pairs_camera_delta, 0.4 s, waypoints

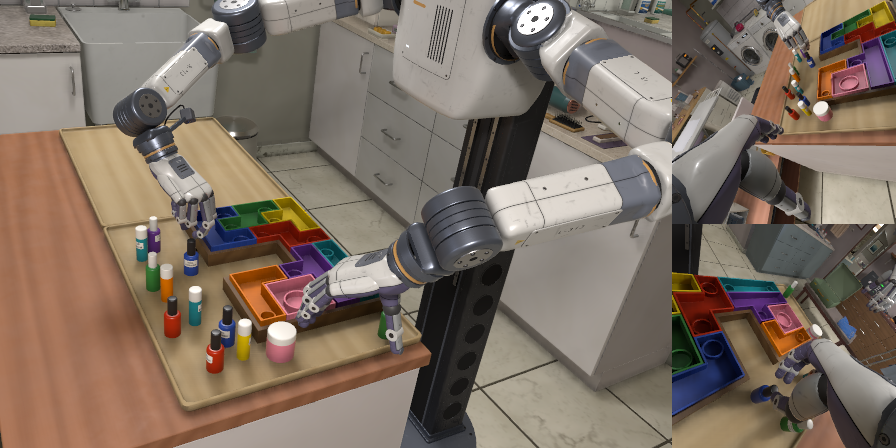R -263 6 1164, -12 86 50, 86 34 -38, 18, tips 15 30 123, 23 64 124, 6 64 124, -10 40 65, -21 39 59. L 25 133 820, -12 86 49, 88 32 -35, 96, tips 15 12 123, 21 -106 124, 4 -106 125, -13 -107 122, -28 -104 102. Base. Camera 715, 12 -86 -49

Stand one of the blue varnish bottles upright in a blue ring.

R: position x=-4 y=+2 z=+0 rotation rx=-0.3 ry=+0.7 rz=+0.7 grip=+5 thumb thumb_x=-1 thumb_y=-3 thumb_z=+1 index index_x=+1 index_y=+2 index_z=+1 middle middle_x=+0 middle_y=+2 middle_z=+1 ring ring_x=+0 ring_y=+0 ring_z=+1 little little_x=+0 little_y=+0 little_z=+0 | L: position x=+1 y=+0 z=+0
